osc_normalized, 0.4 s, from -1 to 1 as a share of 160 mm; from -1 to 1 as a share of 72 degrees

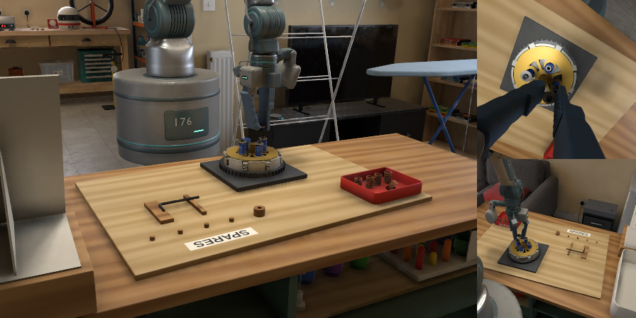R 485 63 133, 1 0 -100, -19 98 0, 20. Base. Camera 1462 -563 431, -82 47 -32, 49 87 1

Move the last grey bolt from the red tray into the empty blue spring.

[-0.150, -0.112, -0.004, 0.000, 0.000, -0.119, 0.62, 0.000, 0.000, 0.000]
